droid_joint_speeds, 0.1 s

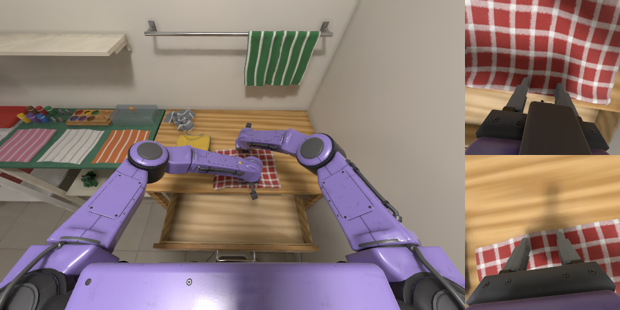R joints 86 -1 41 50 -75 -41 -107, 675 -63 837, 45 0 -90, 0 -100 0, 55. L joints 80 0 64 79 -92 -73 110, 474 -69 835, 25 0 -97, 0 -100 0, 54. Torso joints 841. Base. Head 0 54. Camera 123 0 1546, 58 0 -81, 0 -100 0

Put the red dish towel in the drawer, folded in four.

[-0.12, -0.05, -0.01, -0.15, 0.01, 0.04, -0.07, 0.42, -0.05, -0.04, -0.05, -0.09, -0.04, 0.07, -0.03, 0.43, 0.000, 0.000, 0.000, 0.00, 0.00, 0.00]
